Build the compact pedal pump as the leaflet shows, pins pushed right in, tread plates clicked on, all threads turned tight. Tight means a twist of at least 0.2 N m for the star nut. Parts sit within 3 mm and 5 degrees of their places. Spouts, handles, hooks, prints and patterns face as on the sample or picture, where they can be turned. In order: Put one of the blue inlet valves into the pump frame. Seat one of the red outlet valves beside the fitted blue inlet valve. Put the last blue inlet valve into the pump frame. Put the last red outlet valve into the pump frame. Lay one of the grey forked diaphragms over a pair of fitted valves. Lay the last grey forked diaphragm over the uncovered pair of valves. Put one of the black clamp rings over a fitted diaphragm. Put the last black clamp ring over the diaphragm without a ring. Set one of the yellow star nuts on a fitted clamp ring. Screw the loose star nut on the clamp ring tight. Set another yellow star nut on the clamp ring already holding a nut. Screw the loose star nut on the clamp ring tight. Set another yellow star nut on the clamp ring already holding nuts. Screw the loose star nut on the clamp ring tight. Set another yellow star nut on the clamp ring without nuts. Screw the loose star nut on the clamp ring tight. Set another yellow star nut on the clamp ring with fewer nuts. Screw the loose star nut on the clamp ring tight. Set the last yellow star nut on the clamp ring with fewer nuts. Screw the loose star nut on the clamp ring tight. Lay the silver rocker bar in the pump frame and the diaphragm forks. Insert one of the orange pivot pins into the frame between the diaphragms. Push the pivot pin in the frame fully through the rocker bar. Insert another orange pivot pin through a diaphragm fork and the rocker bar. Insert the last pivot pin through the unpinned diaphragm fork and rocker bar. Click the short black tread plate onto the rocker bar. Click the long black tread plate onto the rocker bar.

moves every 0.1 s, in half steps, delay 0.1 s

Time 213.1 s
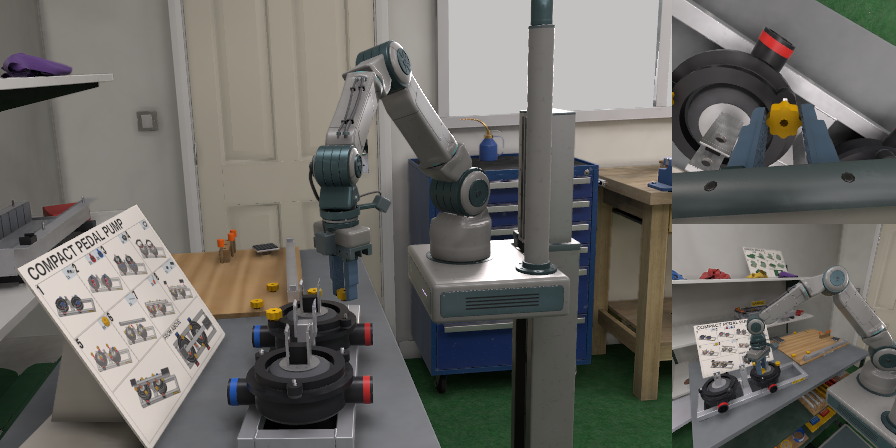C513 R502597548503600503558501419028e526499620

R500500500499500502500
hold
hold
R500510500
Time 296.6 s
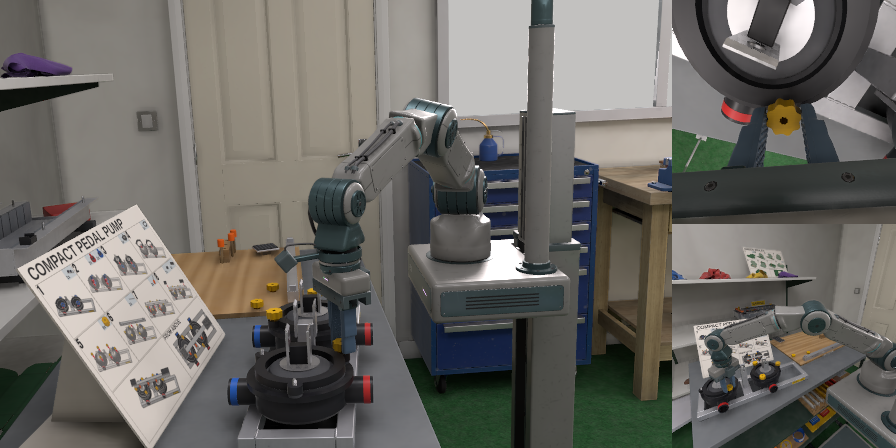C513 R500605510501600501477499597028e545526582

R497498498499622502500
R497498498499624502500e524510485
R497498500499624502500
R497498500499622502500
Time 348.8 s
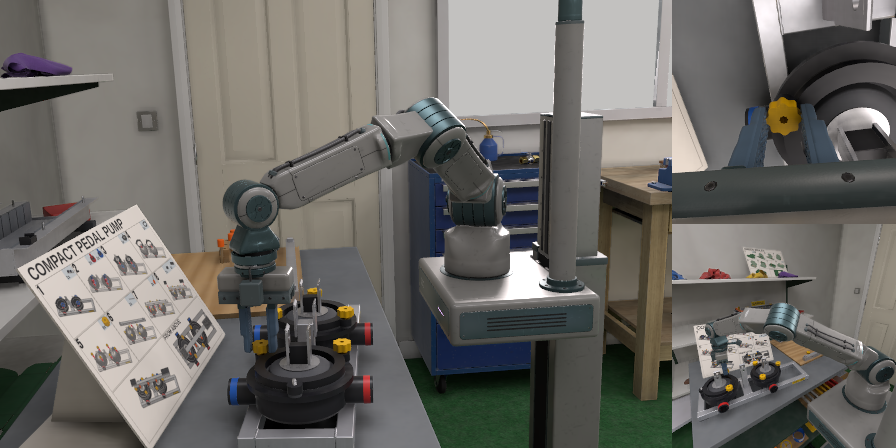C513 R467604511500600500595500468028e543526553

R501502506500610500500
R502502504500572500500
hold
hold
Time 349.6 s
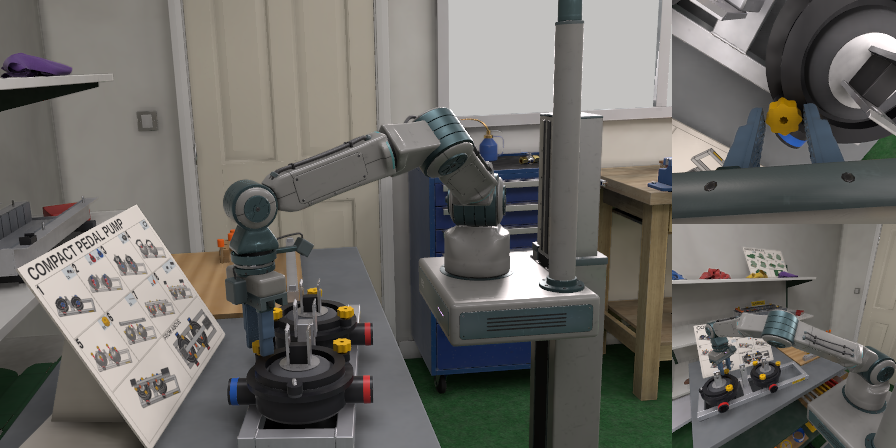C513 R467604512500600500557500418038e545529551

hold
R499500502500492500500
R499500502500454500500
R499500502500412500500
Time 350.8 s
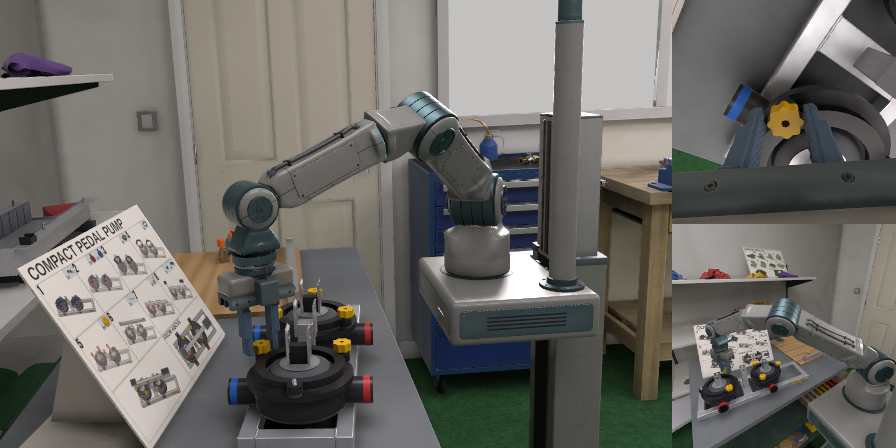C513 R467605512500600500569500572033e539522558

R500498500500384500500
R500498500500384500500e485492516
R499500502500384500500
R502500501502382501500
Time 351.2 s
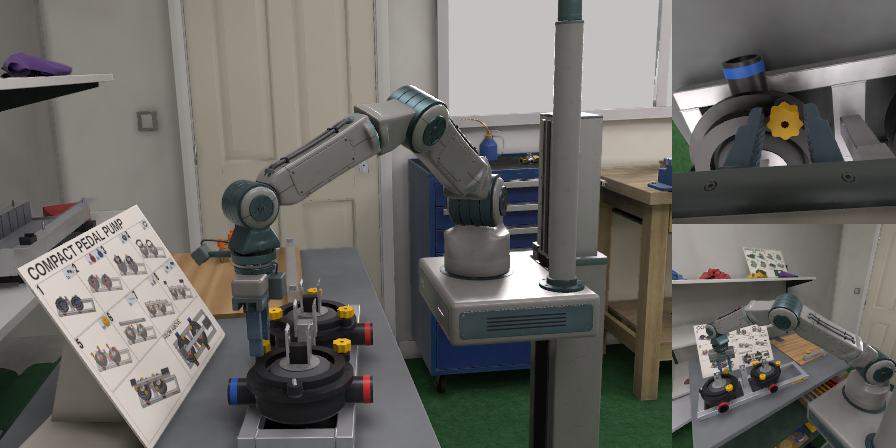C513 R467605512500600500494500600033e535519562

R499498502502382501500
R500500500500384500500
R500500500500384500500
R499500502500384500500
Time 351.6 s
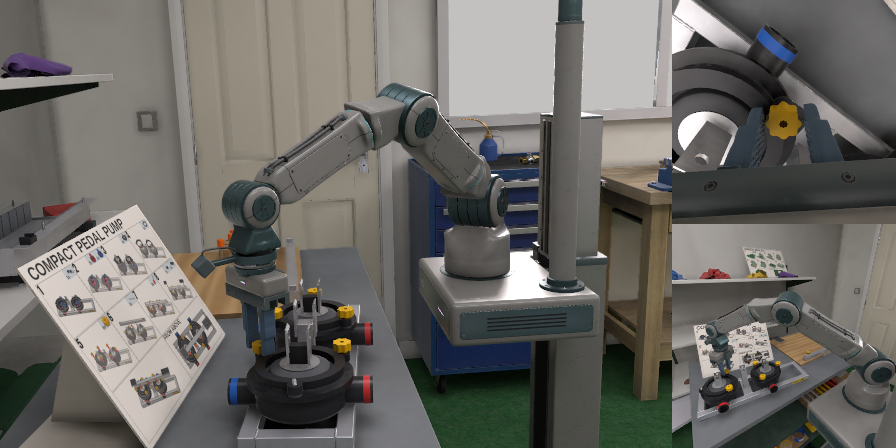C513 R467605512500600500422500562033e531518566

R499500502500384500500e483496515
R500500500500384500500
R500500500502382501500
R499498502499382502500
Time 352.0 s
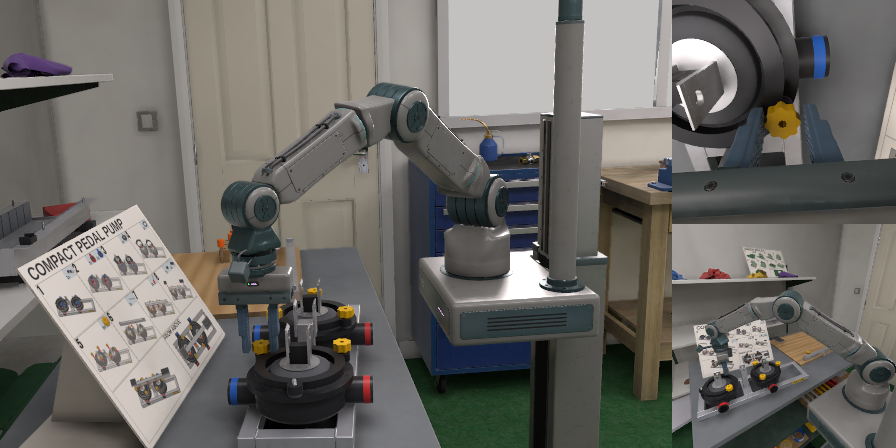C513 R467605512500600500401500484033e527517569

R499498502499384502500
R499500502500384500500
R500500500502384501500
R500500500502384501500
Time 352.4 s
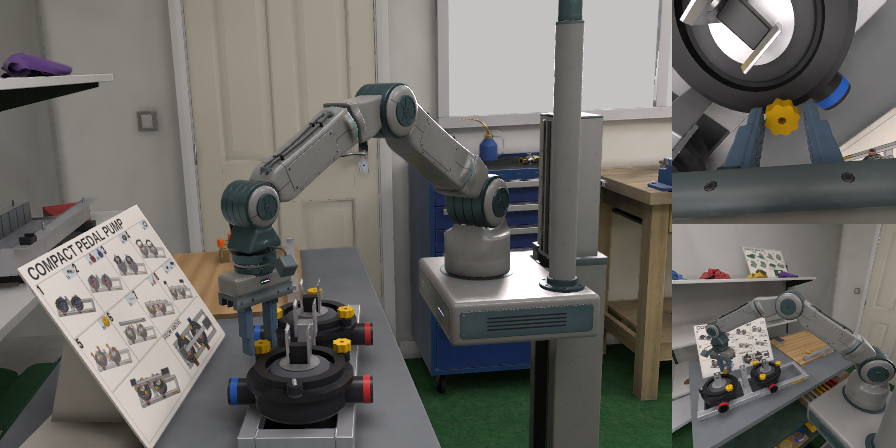C513 R467605512500600500445500417033e522517574

R500500500500384500500
R499500502500390500500e483502515
R499500502500428500500
R503498500500472500467
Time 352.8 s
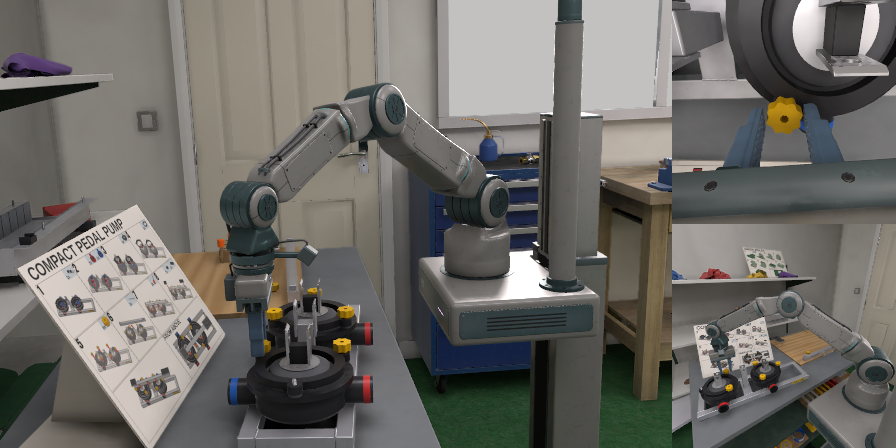C513 R467605512500600500513500401033e519517577

hold
R499500502
hold
R499500502500508500500
R499500502500548500500
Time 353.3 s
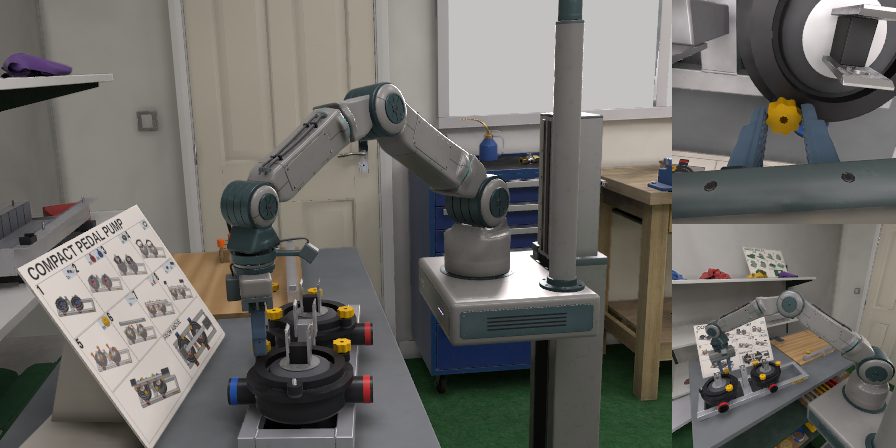C513 R467605512500600500514500401029e519517577

R500500500500594500500
R500502500500620500500
R500502500500624500500
R501502498498624499500
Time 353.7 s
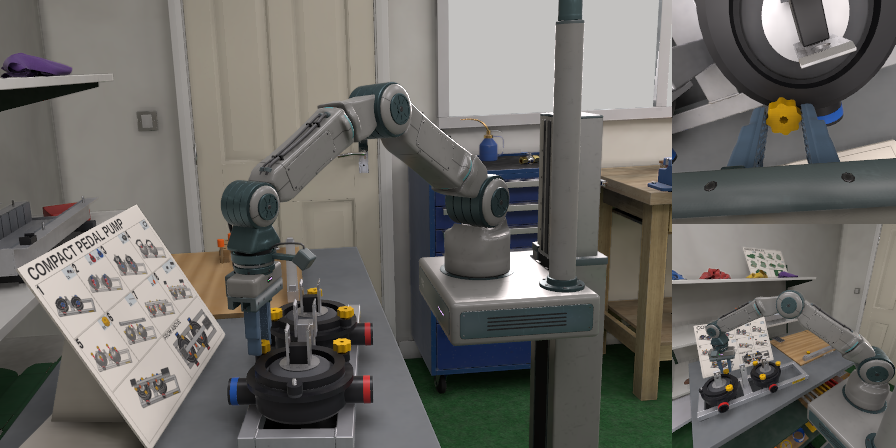C513 R467605512500600500451500413029e523516574

R500502497498626499500e527502475
R500502497498626499500
R498502496500624500500
R498502496500624500500
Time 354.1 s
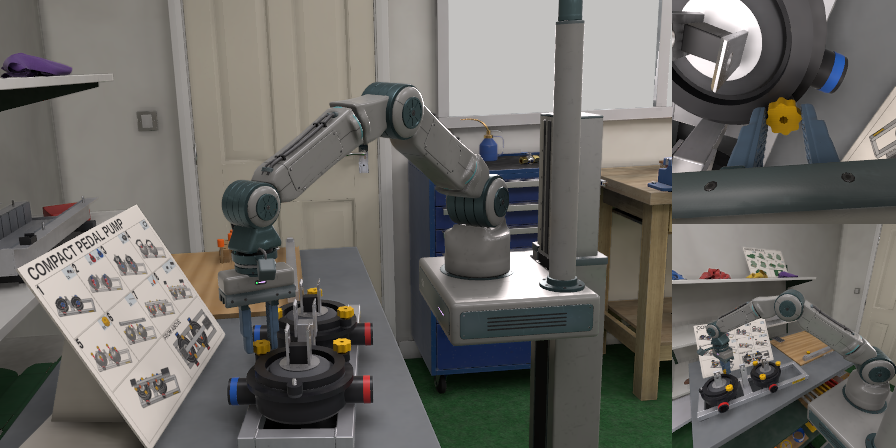C513 R468605513500600500402500482029e528516569

R496502495498626499500
R496502495498626499500
R496502495498624499500
R495502496498624499500e521512476
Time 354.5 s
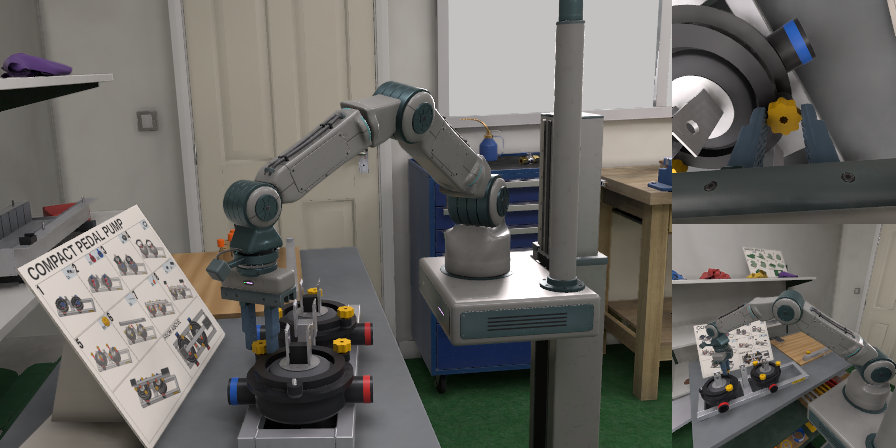C513 R468605513500600500424500565029e532517565

R495502496497626500500
R495502496499626502500
R494502498499626502500
R494502498499626502500
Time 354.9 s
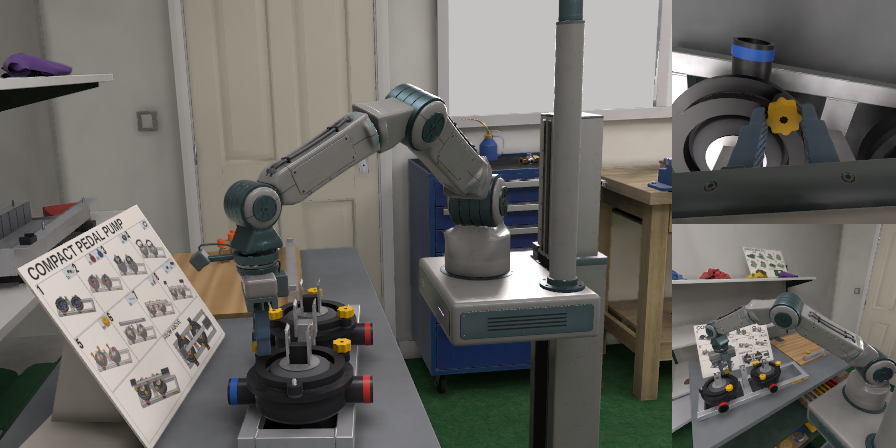C513 R468605512501600500502500600029e536520561

R493502500499616502500
R494502501499576502500
R494502501499532502500
hold
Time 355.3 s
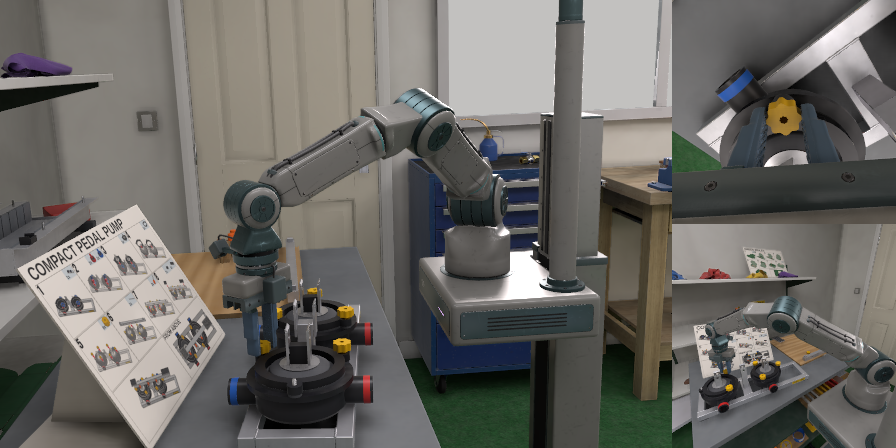C513 R468605512501600500563500578029e538521558

hold
R496502502499546502500e510506490
R496502502499590502500
R496502502500614500500
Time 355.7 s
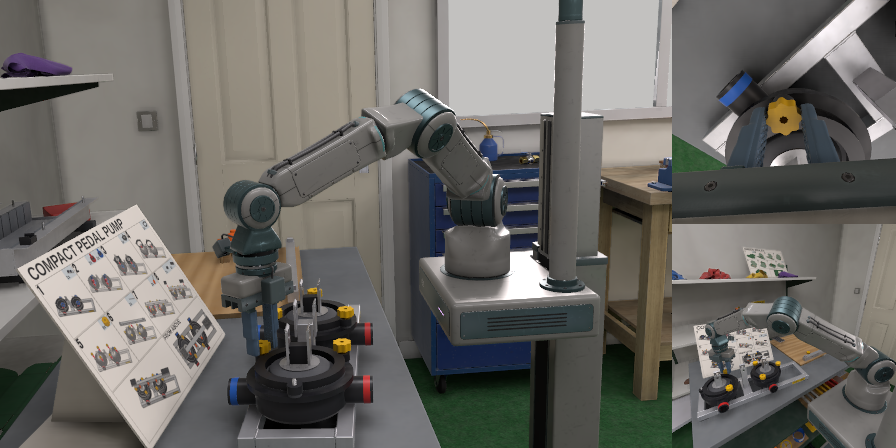C513 R468605512501600500578500563029e540523557

R498502503500616500500
R498502503500618500500
R499504504502610501500e517520481
R499502502502572501500
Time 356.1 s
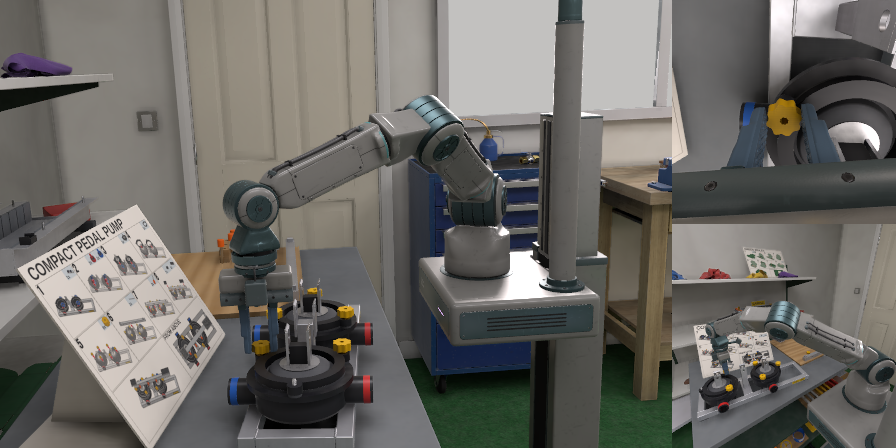C513 R467604512501600499599499488028e542526554

hold
R499502502500510500500
R500502500
R500502500500504500500
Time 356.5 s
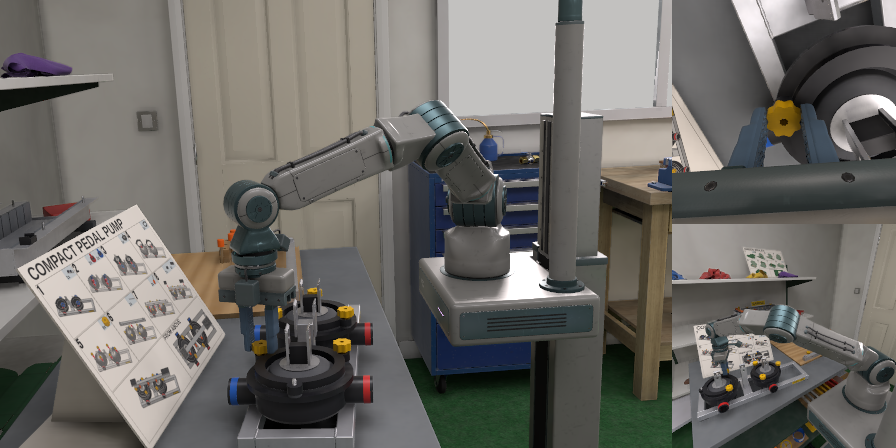C513 R467604512500600500595500468028e543527553

R500502500500502500510
R499502502
R499502502500502500500
hold
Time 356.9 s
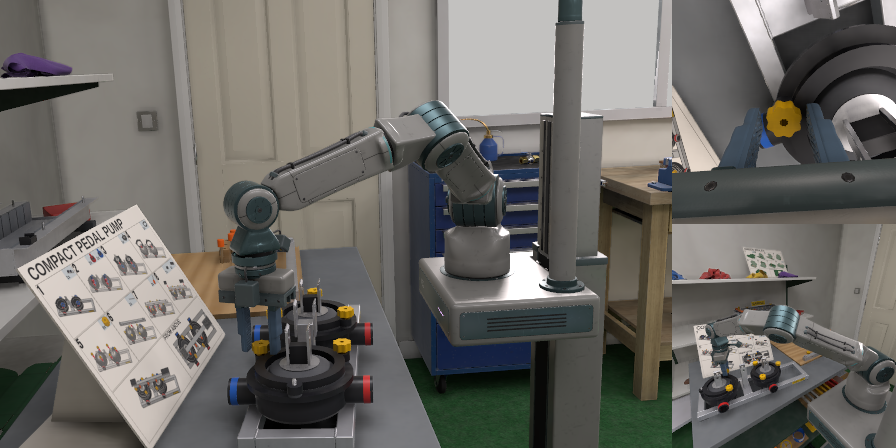C513 R467605512500600500594500467038e543527553

hold
hold
R500482500
R500466503
R500458513500494500500
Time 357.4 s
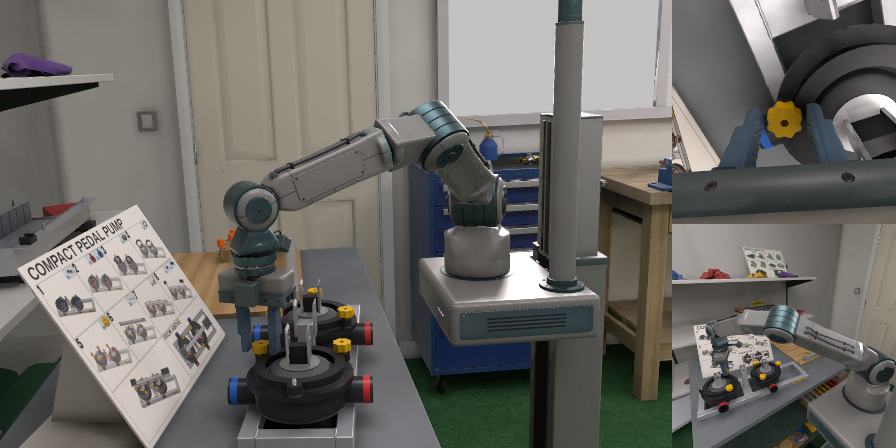C513 R467603512500600500594500467038e543525554

R498462529500486500500
R496470555500474500500
R494478584500464500500
R494488604500454500500e511442538
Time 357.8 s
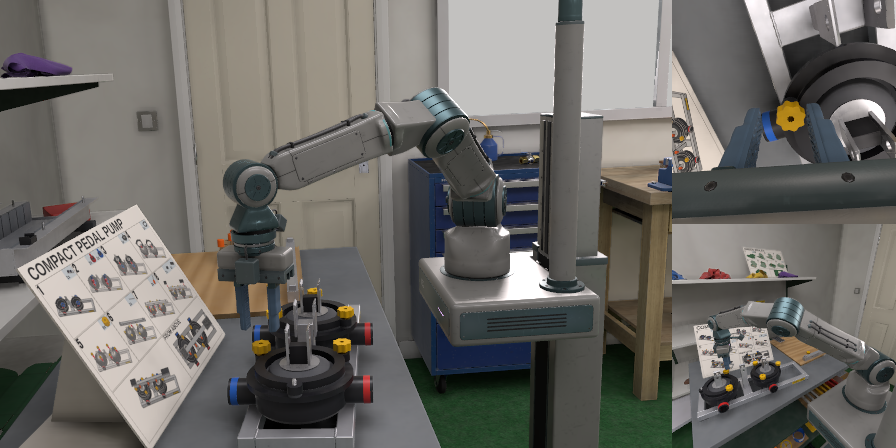C513 R467596520500600500598500479038e545517559

R492494612500448500500
R493500611500444500500
R493502611500442500500
R495504609502442501500
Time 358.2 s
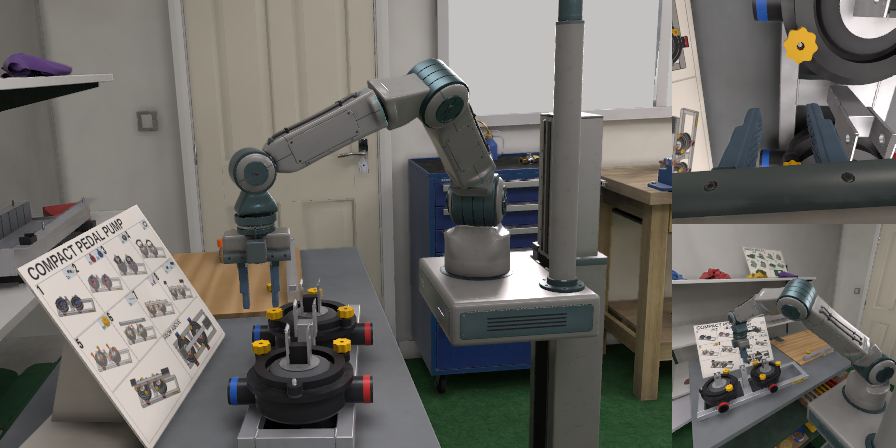C513 R465595542500600499599500516038e545505569

R493506605502444501500
R494508601501444498500
R494508601501442498500e484472548
R495508599500442500500
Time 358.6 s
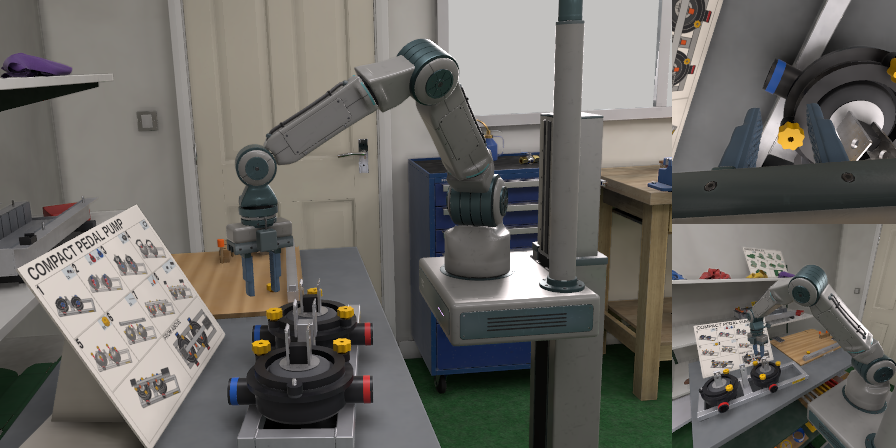C513 R464597564500600500584500554038e541498580

R494508596500442500500
R494510596502444501500
R492512597502444501500
R494512596500442500500
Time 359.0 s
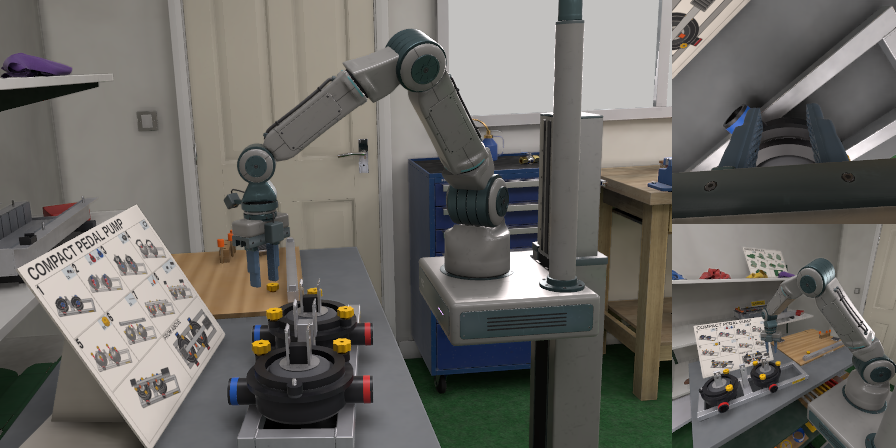C513 R463599584500600500556500583038e538493591

R494512596501442498500
R493512598500444500500
R495512599502444501500
R494514601502442501500
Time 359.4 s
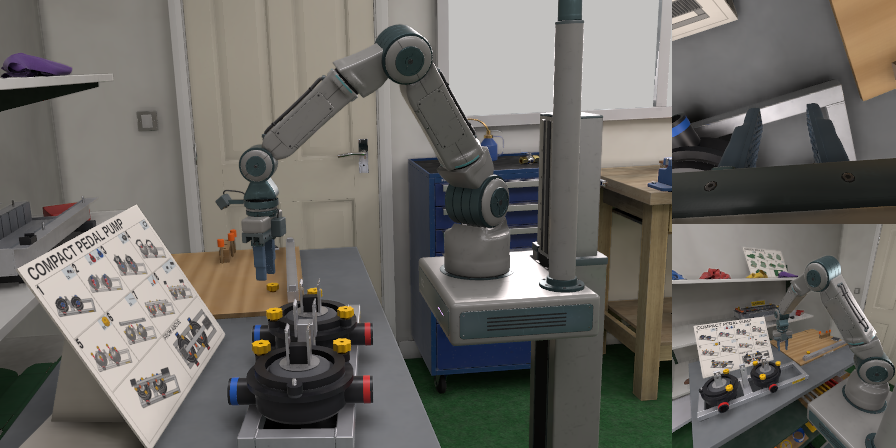C513 R462601604500600499519501598038e533491602

R494514604500442500500e476500547
R494518606500442500500
R495518609501444498500
R493518611503444500500
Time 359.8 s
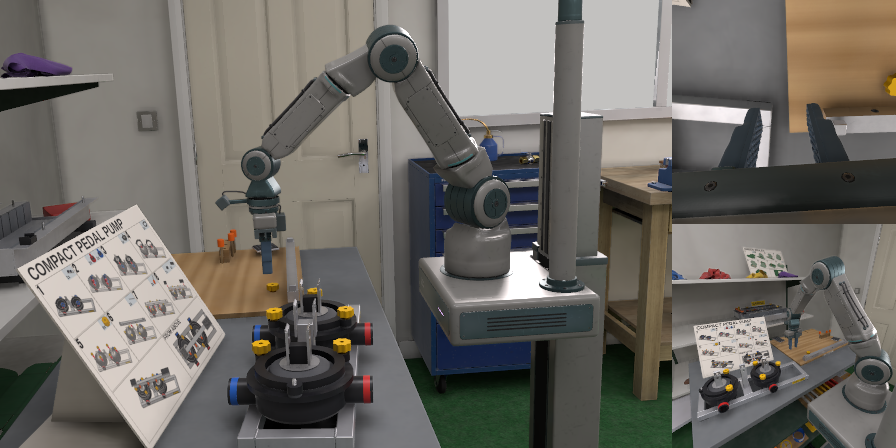C513 R461605625500600499478501598038e528491613

R492520612502446501500
R494522604500452500500
R495520592500460500500
R496518568502470501500
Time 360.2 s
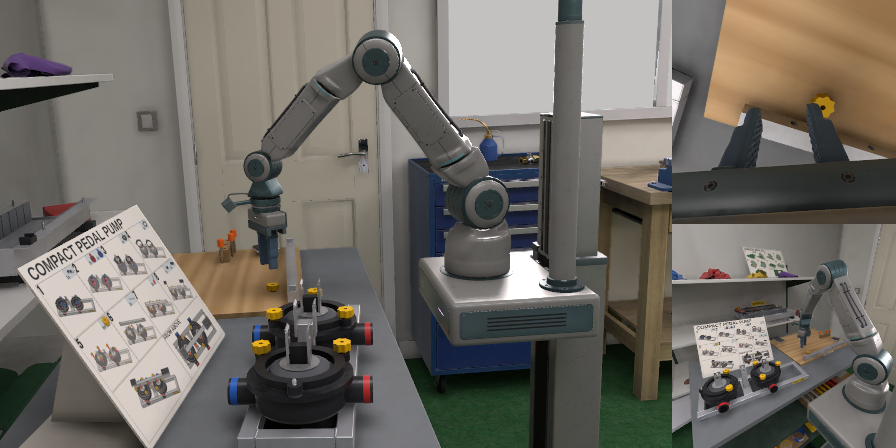C513 R460609647500600500445501584038e522493625

R499514544502482501500
R499508522500492500500
hold
hold
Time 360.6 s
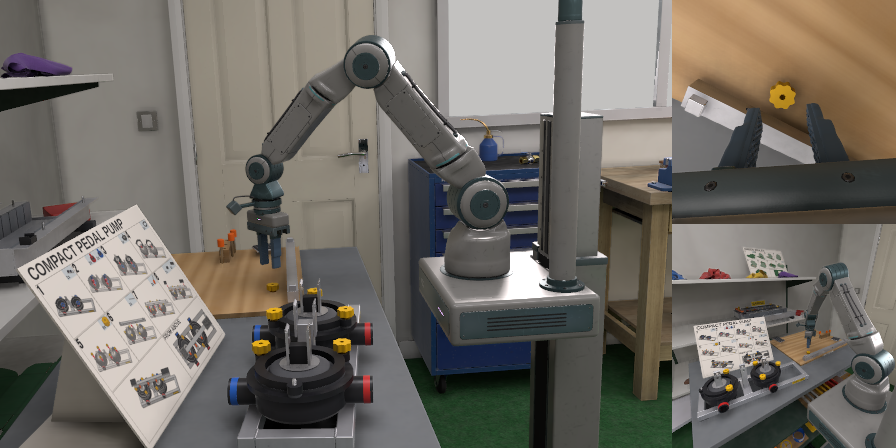C513 R459611655500600500436500576038e520494629

hold
hold
R503512500
R504526498
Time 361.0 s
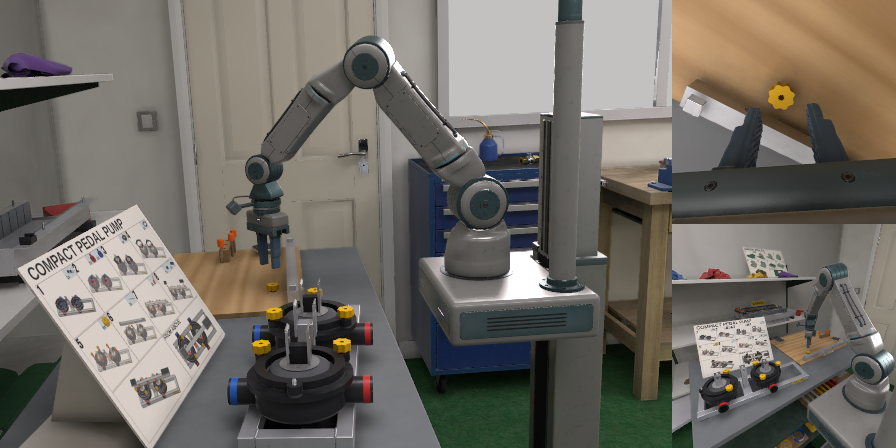C513 R459611655500600500436500577038e520495629

R504544498
R503554500
R503552500
R501540498500498500500
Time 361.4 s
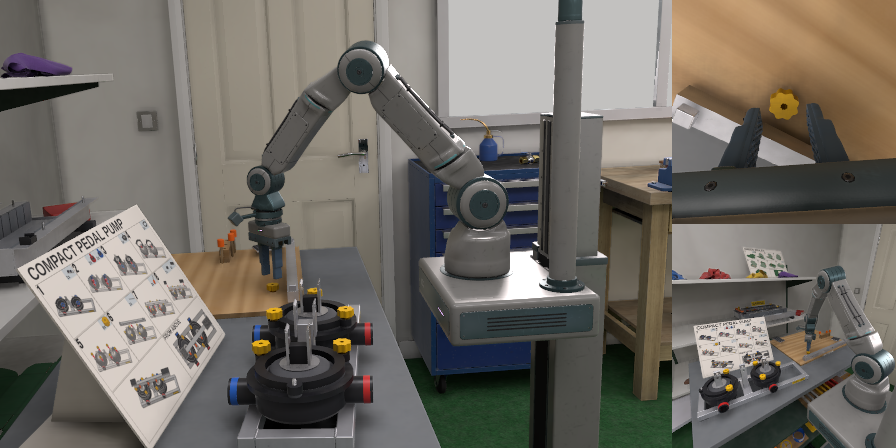C513 R460621655500600500436500577038e515499629

R501526498
R500516503
R500508503
hold
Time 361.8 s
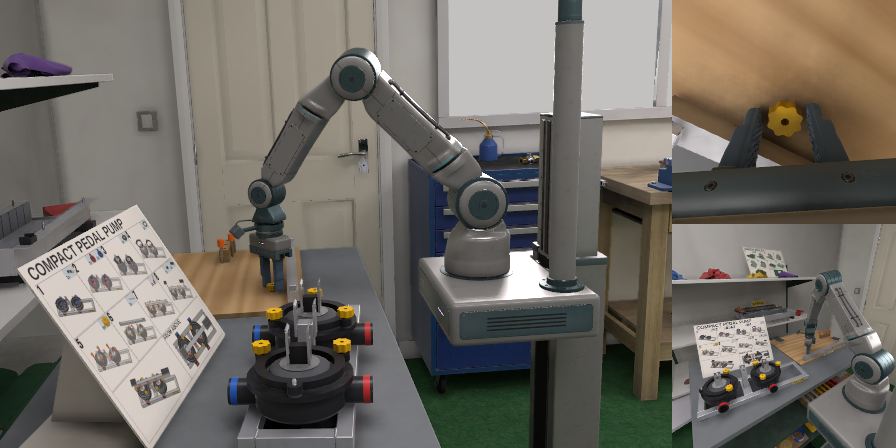C513 R460626655500600500435500576038e512501630

hold
R501500498500500500462
hold
R500500500
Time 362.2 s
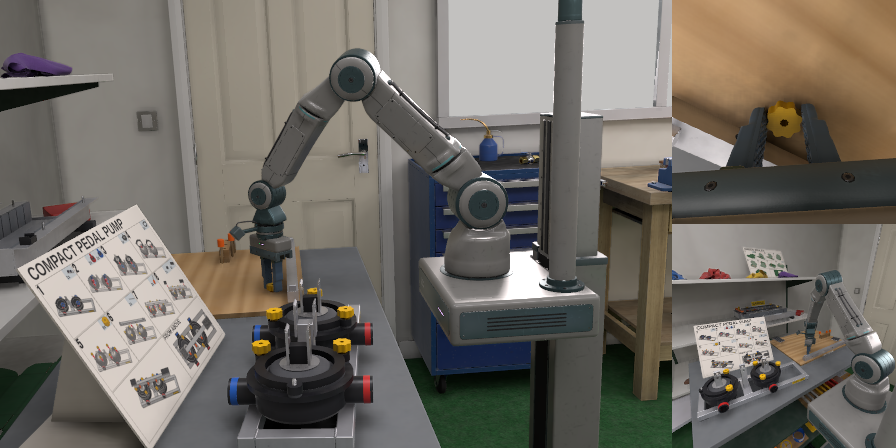C513 R461626655500600500435500576028e513501630

hold
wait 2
R500484500e508494489
R500466497e518484486
R503446487500490500500
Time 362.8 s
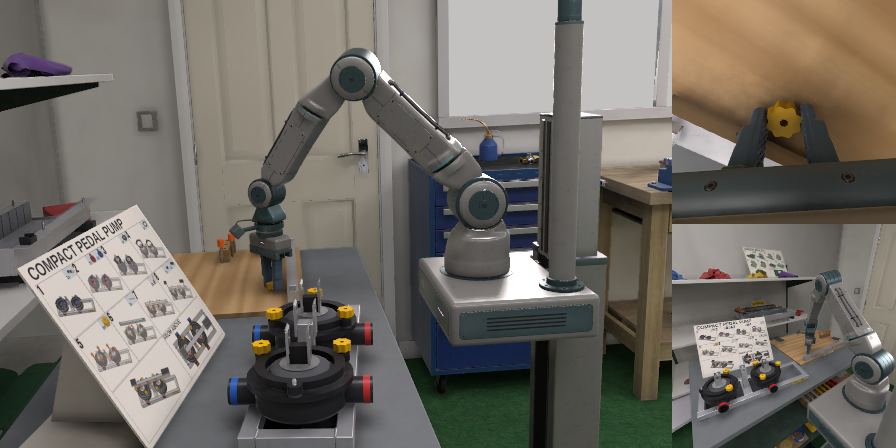C513 R460623655500600500435500576028e514499629

R505434471500480500500
R508432446500470500500
R509434422501462498500
R512440406501456498500
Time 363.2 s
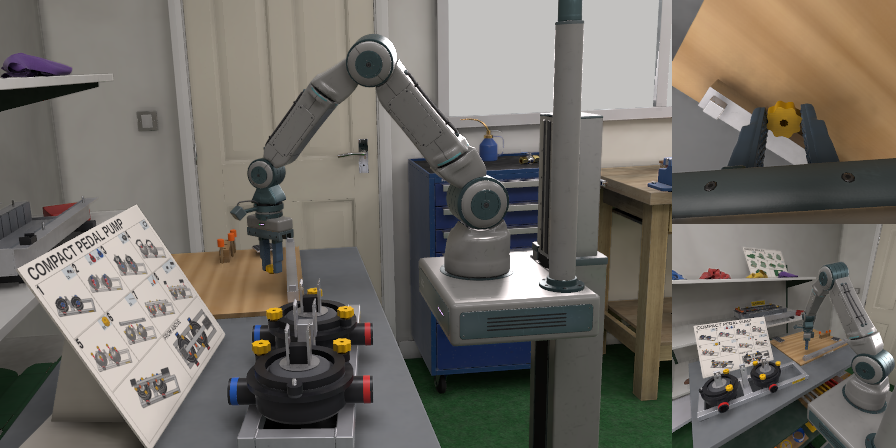C513 R462610645500600500422500562028e524492625

R514448400500454500500
R515454398500452500500
R514458395500450500500
R513462394500448500500
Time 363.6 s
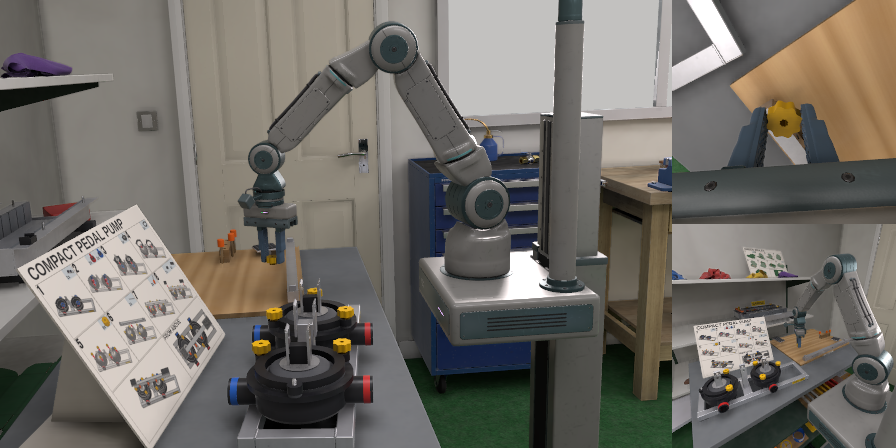C513 R464600624500600501405500532028e534486620

R514464393500448500500
R516466394500446500500
R516468394500444500500
R513472394498444499500e512498474
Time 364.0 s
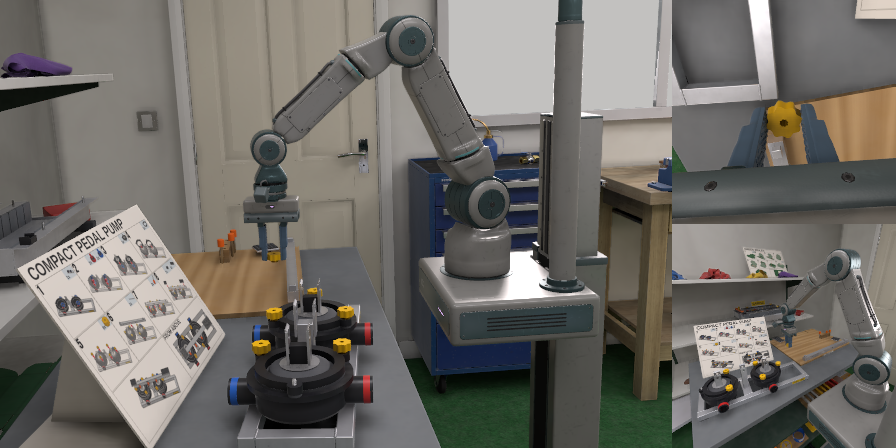C513 R468593602500600501400500493028e539484616

R512474396498446499500
R514476395500446500500
R515476398500444500500
R515478398500444500500
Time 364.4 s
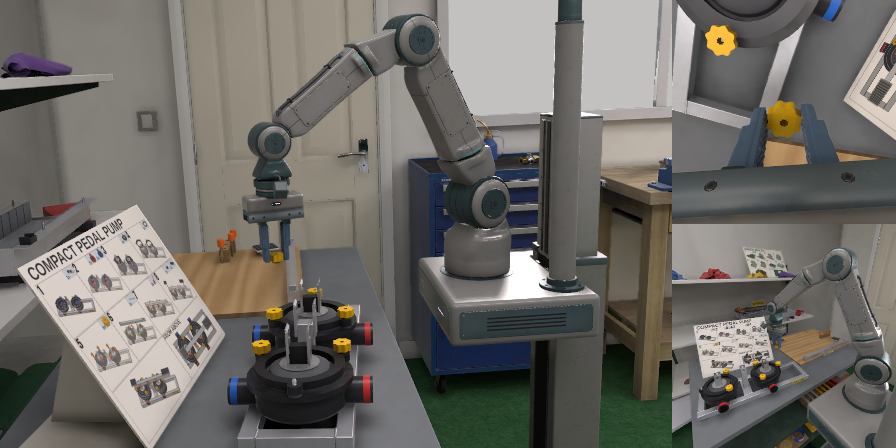C513 R470587580500600501411500455028e540485611

R513480397500444500500
R513482397500446500500
R513484397498446499500
R514486395498446499500
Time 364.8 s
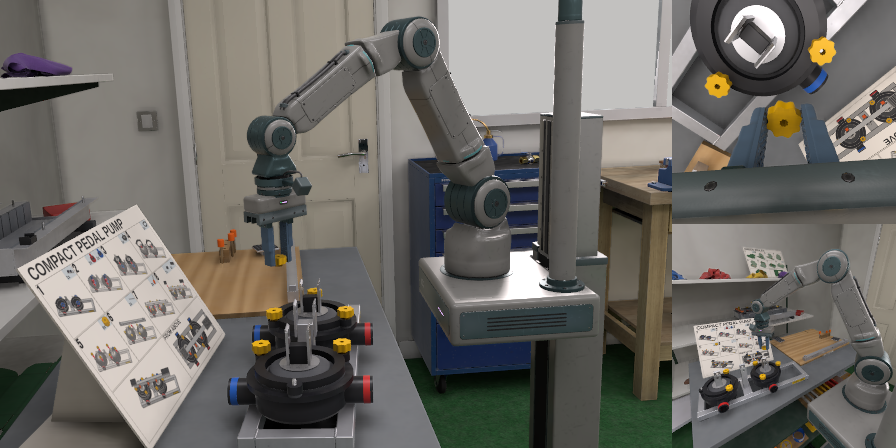C513 R473584559500600501435501424028e538488605

R514488395500444500500
R514488393500444500500
R514490393500444500500
R514494390500446500500e481536445
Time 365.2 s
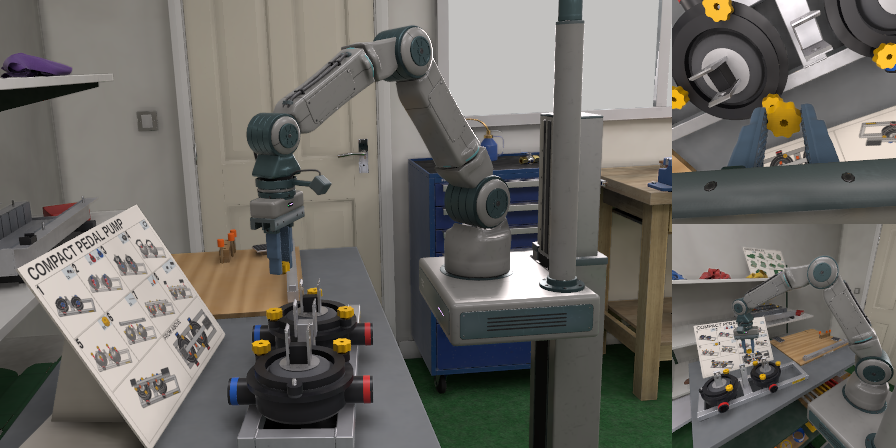C513 R476581537500600501470501405028e533493597

R515498391500446500500e481542440
R517500389498446499500
R514504390498448499500
R514510390497450500500
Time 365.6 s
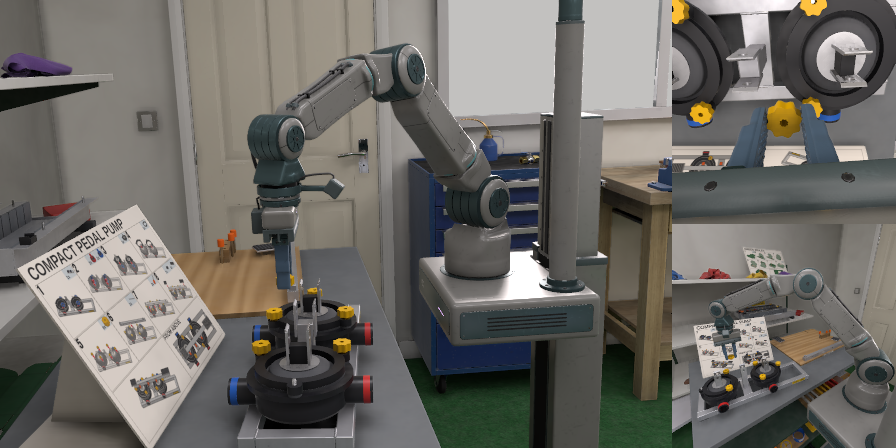C513 R479581514501600501508501400028e528503584

R514518390499452502500
R514528393500454500500
R514540400500456500500
R510554417499462502500
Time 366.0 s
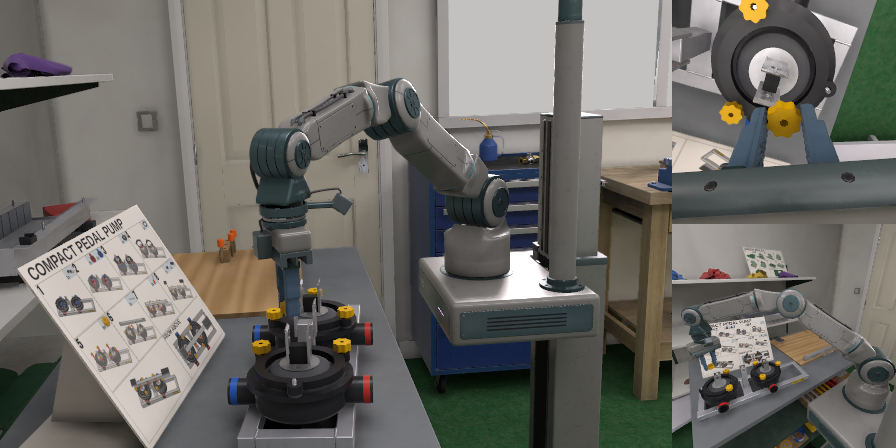C513 R482587492501600501541501409028e525521568

R508560440499468502500
R504552465498476499500
R501540486498484499500
R500520497
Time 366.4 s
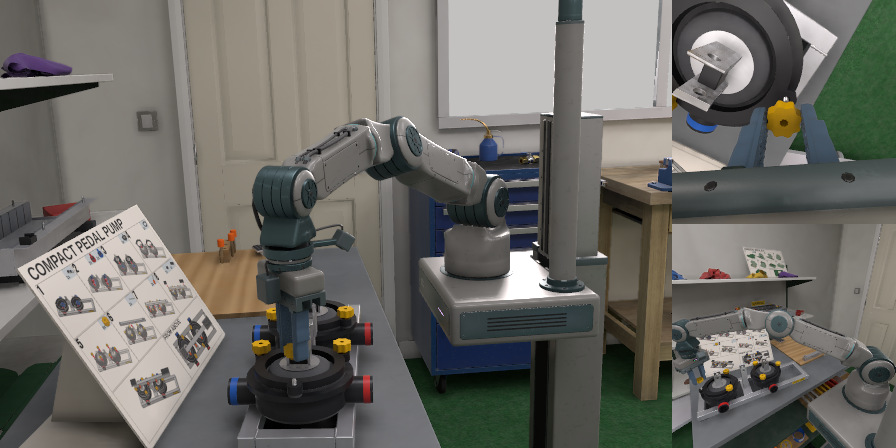C513 R483598483501600501557500418028e525533560

R500506500499498502500
hold
hold
R497510500
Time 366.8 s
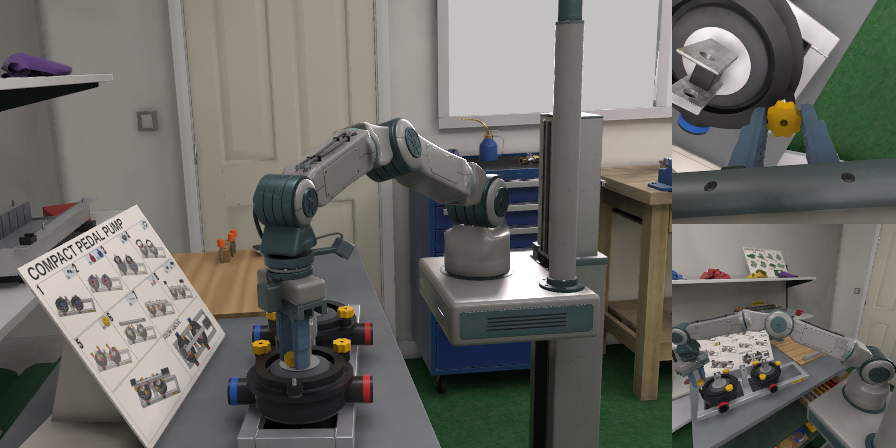C513 R483598483500600500558500418028e524533560

R497520500501500498500
R498524499
R498520499
R500514500
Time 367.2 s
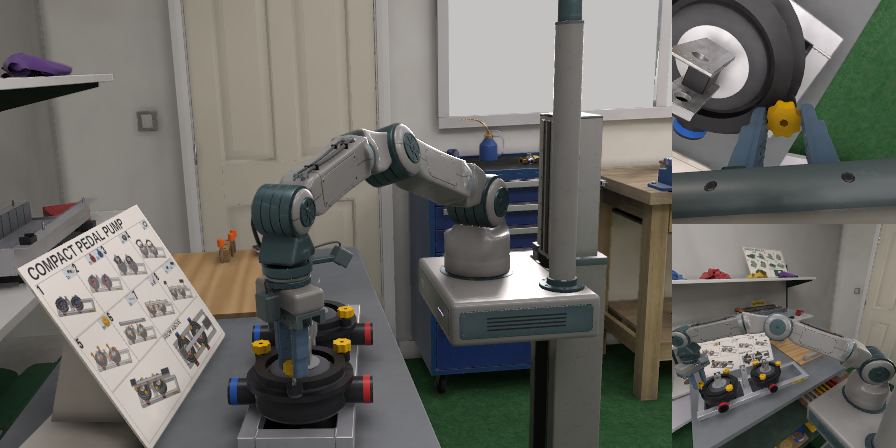C513 R482603483501600501558500418028e524535559

R499510502
R500508500
R500508500
hold
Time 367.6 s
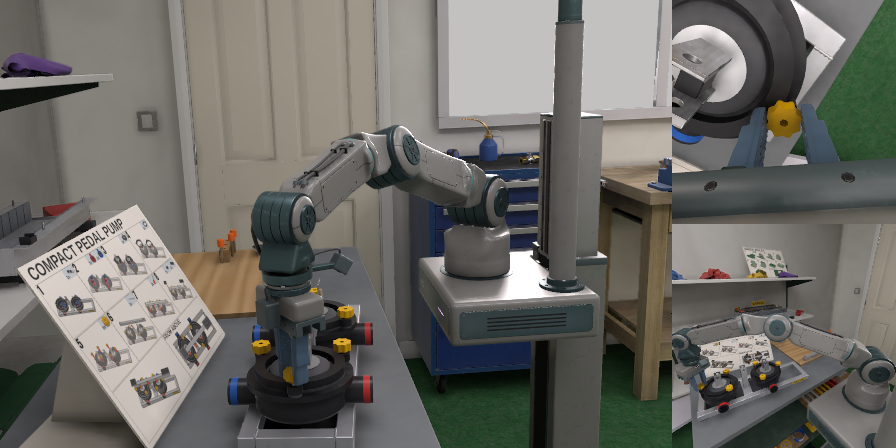C513 R482604483501600501558500418028e524536559

hold
R502504501500550500500
R502504501500598500500
R502504501500624500500
R503504500500626500500
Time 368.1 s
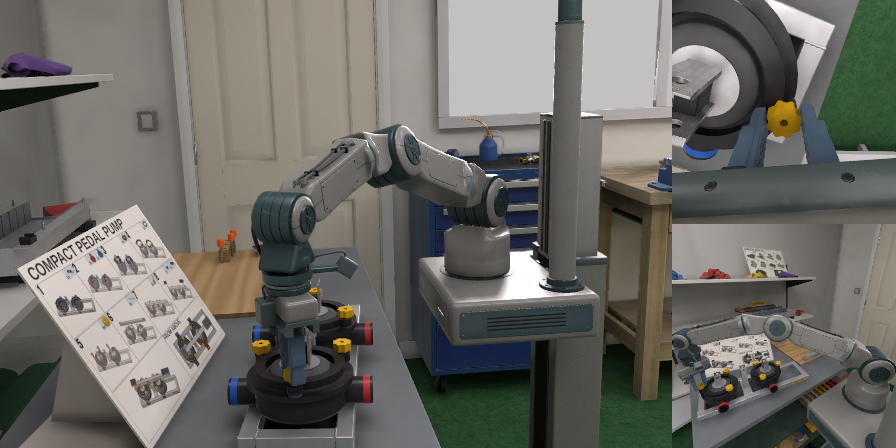C513 R482604483501600501518500402028e525535559

R503504500502626501500
R503504500500626500500
R503504500500626500500
R503504500501626498500
